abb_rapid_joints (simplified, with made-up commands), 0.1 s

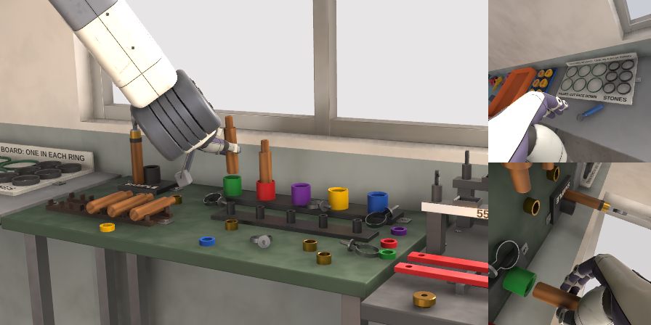R joints -3 34 7 80 -10 -13 -30, 557 -585 910, 46 -80 -38, 87 50 0, 20, tips 15 29 124, 24 63 126, 6 64 125, -10 43 56, -22 42 51. L joints 56 4 -45 93 17 -103 46, 609 -5 1147, 0 0 -100, -100 0 0, 96, tips 15 12 123, 21 -106 124, 4 -106 125, -13 -107 122, -28 -104 102. Torso joints 842. Base. Camera -955 -277 1220, 95 -21 -22, -23 -97 -3
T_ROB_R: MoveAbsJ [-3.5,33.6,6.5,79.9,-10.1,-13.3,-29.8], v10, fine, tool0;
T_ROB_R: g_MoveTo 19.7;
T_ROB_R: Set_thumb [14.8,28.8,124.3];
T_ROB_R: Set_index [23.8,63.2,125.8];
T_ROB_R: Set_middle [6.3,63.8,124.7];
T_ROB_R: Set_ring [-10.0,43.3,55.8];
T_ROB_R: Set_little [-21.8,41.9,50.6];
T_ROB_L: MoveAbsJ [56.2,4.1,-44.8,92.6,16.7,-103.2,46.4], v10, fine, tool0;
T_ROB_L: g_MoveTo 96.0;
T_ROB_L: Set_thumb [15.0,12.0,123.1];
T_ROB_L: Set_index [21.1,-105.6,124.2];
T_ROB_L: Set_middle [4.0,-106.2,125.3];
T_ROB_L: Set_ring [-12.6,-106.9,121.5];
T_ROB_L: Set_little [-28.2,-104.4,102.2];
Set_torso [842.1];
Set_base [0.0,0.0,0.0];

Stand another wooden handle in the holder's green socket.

T_ROB_R: MoveAbsJ [-3.3,33.2,6.6,79.4,-10.4,-12.9,-29.9], v20, fine, tool0;
T_ROB_R: g_MoveTo 5.2;
T_ROB_R: Set_thumb [16.1,41.9,121.0];
T_ROB_R: Set_index [22.3,54.1,123.1];
T_ROB_R: Set_middle [6.0,58.4,122.9];
T_ROB_R: Set_ring [-10.1,43.5,55.6];
T_ROB_R: Set_little [-21.4,41.9,50.6];
